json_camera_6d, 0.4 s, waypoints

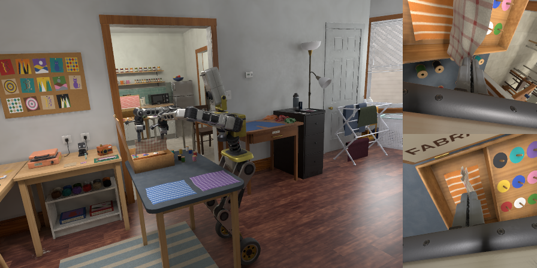R -466 44 1819, -4 96 26, -36 -26 90, 2. L -303 25 1873, -13 72 68, -34 -67 66, 2. Base. Camera 1416, -7 -97 -21
{"right": {"position": [-0.466, 0.044, 1.819], "rotation": [-0.932, 0.055, -0.359, -0.361, -0.259, 0.896], "gripper": 0.002}, "left": {"position": [-0.303, 0.025, 1.873], "rotation": [-0.932, 0.148, -0.332, -0.341, -0.673, 0.657], "gripper": 0.002}, "base": [0.000, 0.000, 0.000]}

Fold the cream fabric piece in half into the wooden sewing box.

{"right": {"position": [-0.476, 0.089, 1.857], "rotation": [-0.911, 0.064, -0.407, -0.402, -0.352, 0.845], "gripper": 0.000}, "left": {"position": [-0.316, 0.070, 1.918], "rotation": [-0.913, 0.153, -0.378, -0.362, -0.730, 0.580], "gripper": 0.001}, "base": [0.000, 0.000, 0.000]}
